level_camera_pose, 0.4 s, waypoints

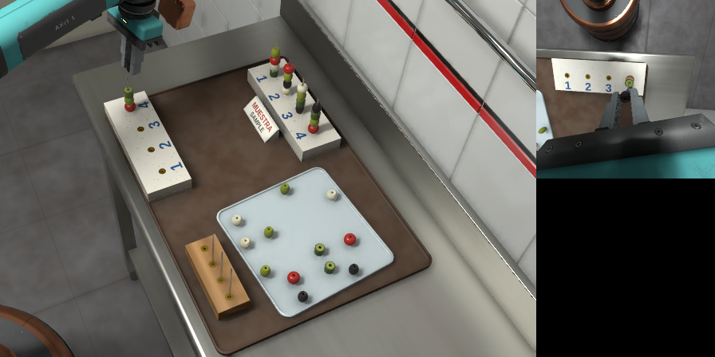R -216 965 1014, -15 98 -14, -67 1 74, 17. Camera 1132, 4 79 61, 100 -5 0
R446741503485598486433501574017

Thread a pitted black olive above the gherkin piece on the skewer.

R445741504484598486433500574015
